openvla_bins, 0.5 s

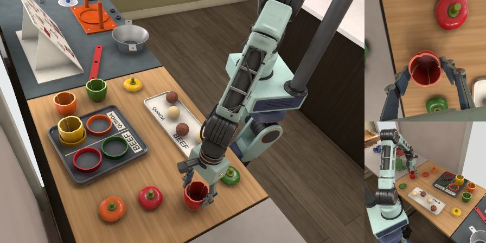R 44 216 916, -17 70 70, -65 -61 45, 73. Base. Camera 872, 12 -67 -73

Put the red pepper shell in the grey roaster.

98 91 105 128 130 131 130 128 128 128
